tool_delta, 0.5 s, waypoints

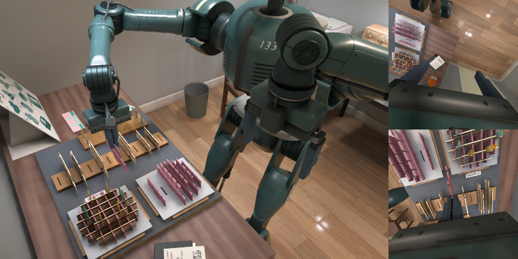R -226 596 658, 0 100 0, -83 0 -56, 2. L 146 389 404, 0 100 0, 69 0 -73, 110. Base. Camera 771, 0 64 77, 100 0 0

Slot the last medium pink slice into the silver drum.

R606426538500500500498 L500500500 B500500500
